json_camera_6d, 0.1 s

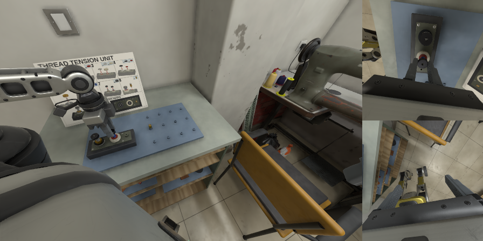R 287 93 139, 0 71 70, 87 35 -35, 110. L -271 40 465, 0 71 70, -26 -68 69, 25. Base. Head 30 45. Camera 459, 0 -71 -71
{"right": {"position": [0.287, 0.093, 0.139], "rotation": [0.498, -0.611, 0.615, 0.867, 0.351, -0.353], "gripper": 0.110}, "left": {"position": [-0.271, 0.040, 0.465], "rotation": [-0.967, 0.181, -0.180, -0.255, -0.681, 0.687], "gripper": 0.025}, "base": [0.000, 0.000, 0.000], "head": [0.521, 0.783]}

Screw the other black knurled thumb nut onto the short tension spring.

{"right": {"position": [0.287, 0.093, 0.139], "rotation": [0.498, -0.611, 0.615, 0.867, 0.351, -0.353], "gripper": 0.110}, "left": {"position": [-0.271, 0.042, 0.469], "rotation": [-0.967, 0.181, -0.179, -0.255, -0.681, 0.686], "gripper": 0.013}, "base": [0.000, 0.000, 0.000], "head": [0.521, 0.783]}
